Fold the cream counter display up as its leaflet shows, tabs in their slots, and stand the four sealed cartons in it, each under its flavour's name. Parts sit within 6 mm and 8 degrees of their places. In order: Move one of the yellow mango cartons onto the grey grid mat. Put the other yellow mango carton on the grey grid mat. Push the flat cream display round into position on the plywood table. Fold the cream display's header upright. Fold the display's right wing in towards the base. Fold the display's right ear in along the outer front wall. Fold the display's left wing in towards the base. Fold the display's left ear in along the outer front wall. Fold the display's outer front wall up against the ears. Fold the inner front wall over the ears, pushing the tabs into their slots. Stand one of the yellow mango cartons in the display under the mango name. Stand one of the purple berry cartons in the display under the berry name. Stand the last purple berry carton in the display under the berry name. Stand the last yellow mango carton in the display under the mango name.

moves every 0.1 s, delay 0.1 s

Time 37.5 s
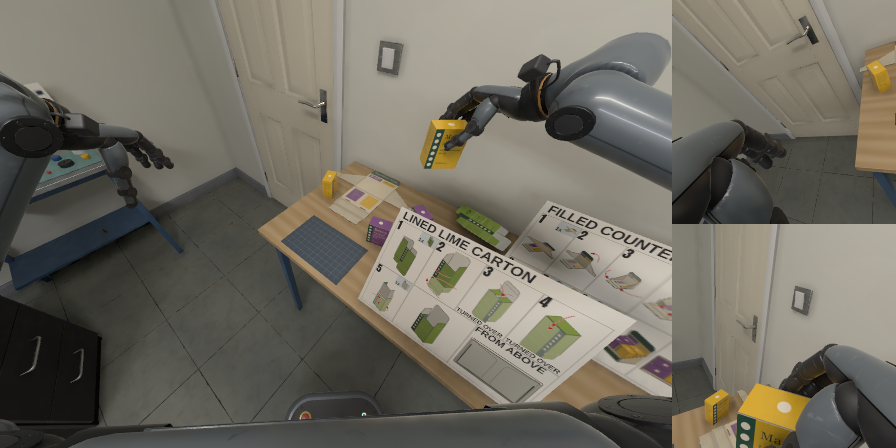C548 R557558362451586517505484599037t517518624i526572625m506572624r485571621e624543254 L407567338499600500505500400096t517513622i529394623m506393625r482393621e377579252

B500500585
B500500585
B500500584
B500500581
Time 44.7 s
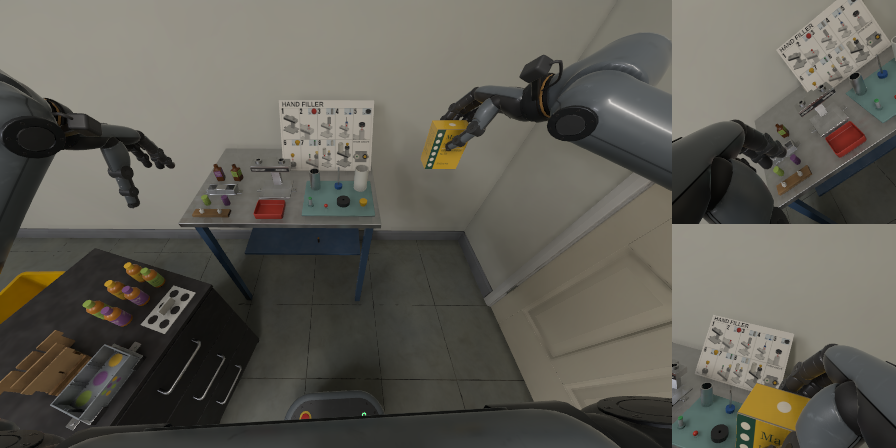C548 R557557362451586517505483599037t517518624i526572625m506572624r485571621e624543254 L408567339499600500505500400096t517513622i529394623m506393625r482393621e377579252

L501500500 B505500471
R501499498 B506500467
L501499500 B507500463
B509500458
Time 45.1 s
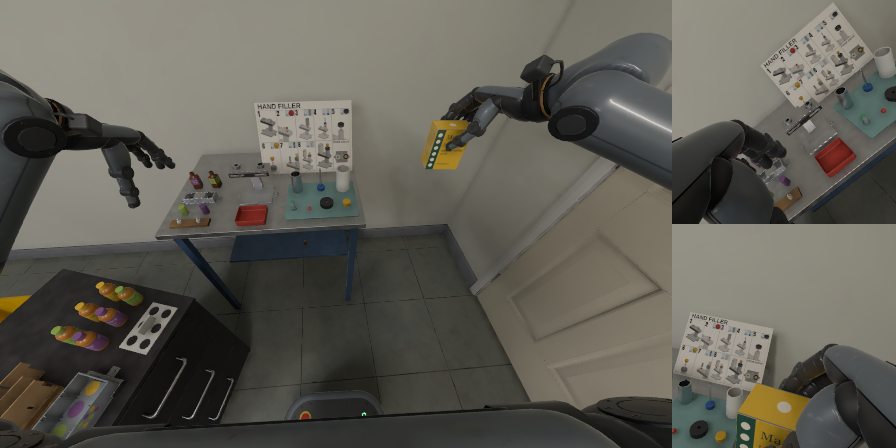C548 R557557362451586517505484599037t517518624i526572625m506572624r485571621e624543255 L408567339499600500505500400096t517513622i529394623m506393625r482393621e377579251

B510500453
R501500501 B510500449
B511499445
B512499441
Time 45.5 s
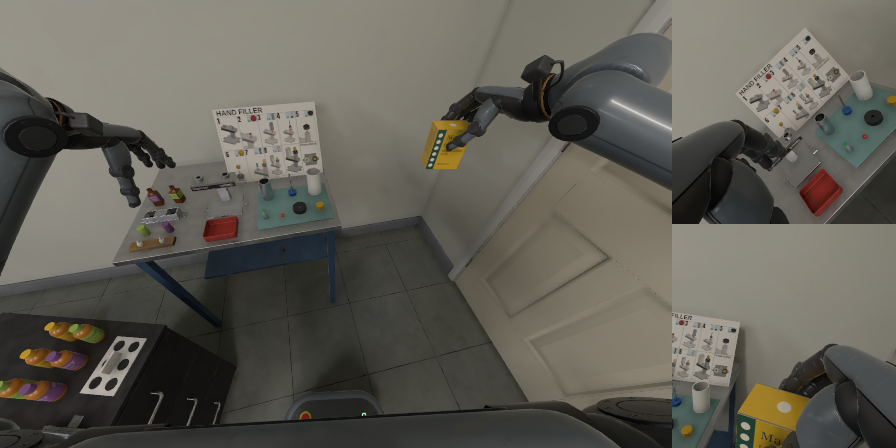C548 R558558362451586517505484599037t517518624i526572625m506572624r485571621e623543255 L408567339499600500505500400096t517513622i529394623m506393625r482393621e377578250

B512499438
B513499435
R501500500 L501500500 B514499432
Ri500492498m500498500r500499500 B514499429
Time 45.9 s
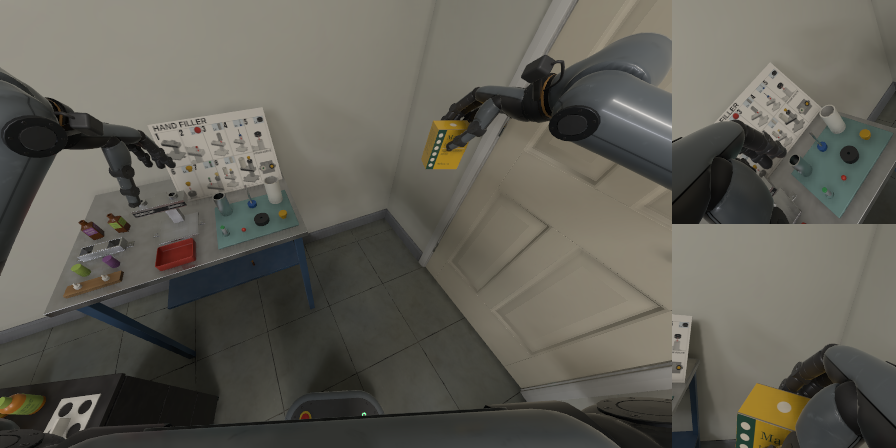C548 R558557362451586517505484599037t517518624i526572625m506572624r485571621e623543255 L408567339499600500505500400096t517513622i529394623m506393625r482393621e376579249

B514499426
B515499424
B516499422
L500500500 B516499419
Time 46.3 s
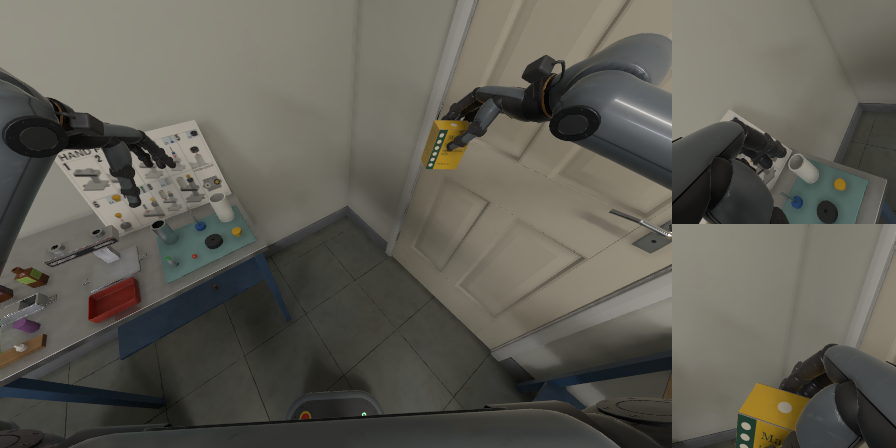C548 R558558362451586517505484599038t517518624i526572625m506572625r485571621e623544256 L408567339499600500505500400096t517513622i529394623m506393625r482393621e376578249

B516499417
B517498416
B517498415
B517498413
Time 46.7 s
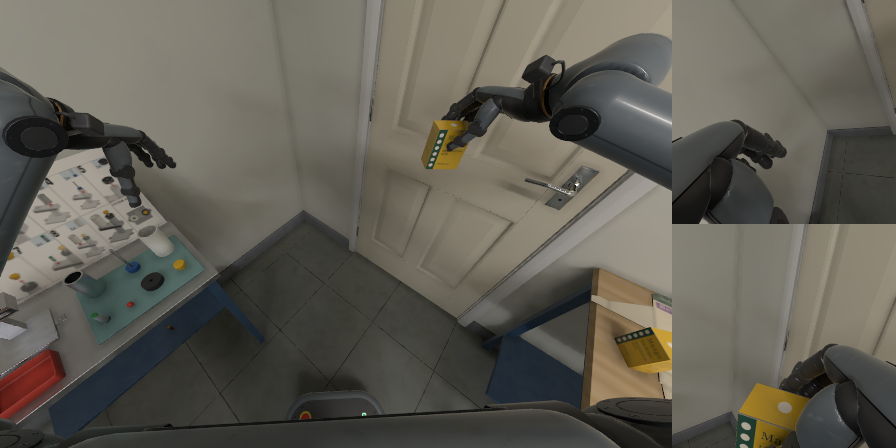C548 R558558362451586517505484599038t517518624i526572625m506572625r485571621e623544256 L408567339499600500505500400096t517513622i529394623m506393625r482393621e376578248

B517498414
B518498413
B517498415
B517498414
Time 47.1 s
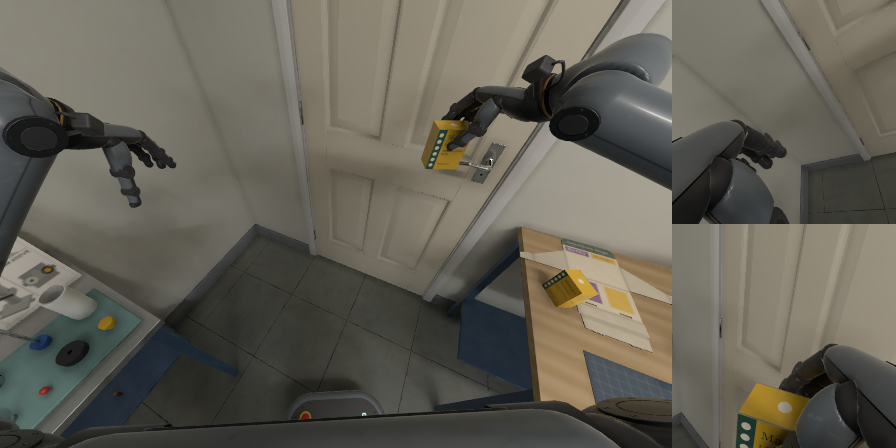C548 R558558362451586517505484599038t517518624i526572625m506572625r485571621e623544256 L408567339499600500505500400096t517513622i529394623m506393625r482393621e376578248

B517498414
R501499499 B517498416
B517498417
B517498418
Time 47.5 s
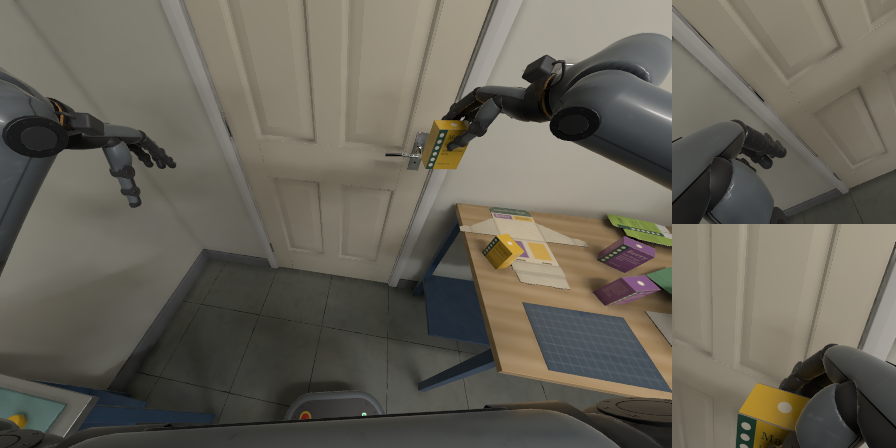C548 R558557362451586517505484599038t517518624i526572625m506572625r485571621e623544256 L408567339499600500505500400096t517513622i529394623m506393625r482393621e376578248

B516498420
B515498422
B515498424
B515498425
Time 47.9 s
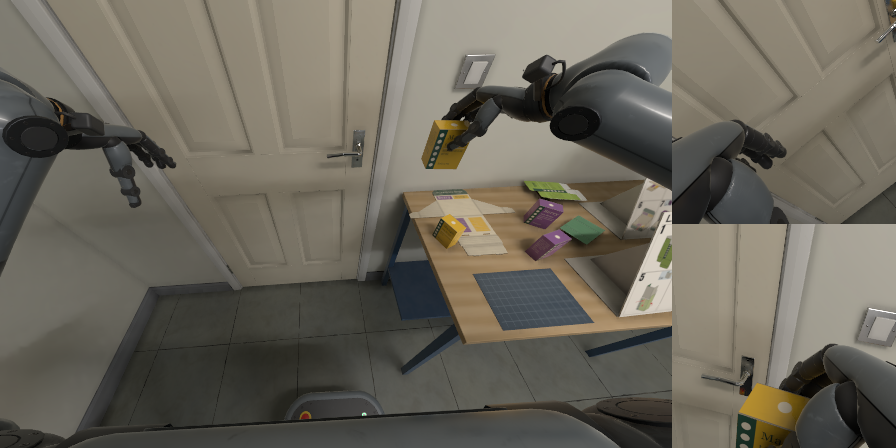C548 R558558362451586517505484599038t517518624i526572625m506572625r485571621e623544255 L408567339499600500505500400096t517513622i529394623m506393625r482393621e376578249

B514498428
B514498430
B513498433
B512498437
